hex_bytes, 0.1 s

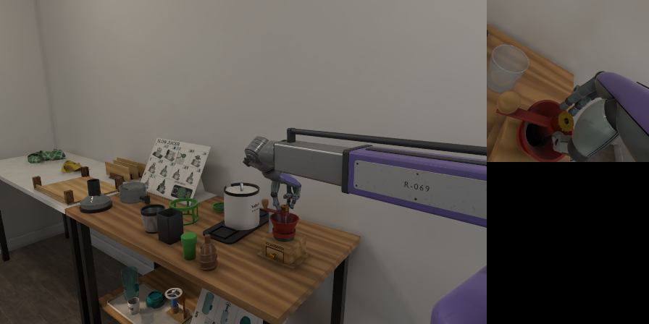R 133 412 1038, 2 100 -4, 83 0 55, 33, tips 15 23 122, 24 71 123, 6 72 123, -9 31 75, -18 32 68. Base. Camera 596, 0 25 97, 100 1 0

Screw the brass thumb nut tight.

8027FF7FC7CE7FC59CA578008008008008008008008008007FE7FC80F800800800800800800
